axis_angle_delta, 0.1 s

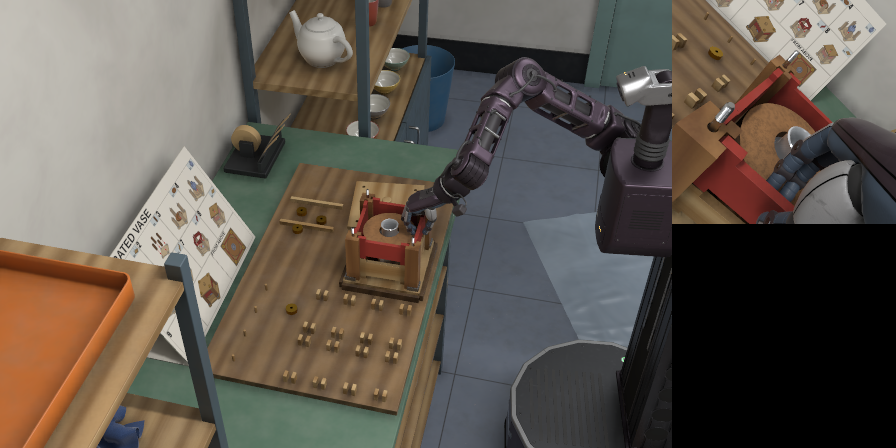R 530 93 152, 3 0 -100, 99 -10 3, 14, tips 12 26 105, 20 53 105, 6 53 106, -9 35 49, -18 34 45. Base. Camera 464 1537 1468, 13 -73 -67, -99 -14 -4

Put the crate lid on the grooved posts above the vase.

gripper: 1.5; thumb: 0.0 0.0 0.0; index: 0.0 0.0 0.0; middle: 0.0 0.0 0.0; ring: 0.0 -0.1 0.4; little: 0.1 -0.1 0.3
base: 0.0 0.0 0.0
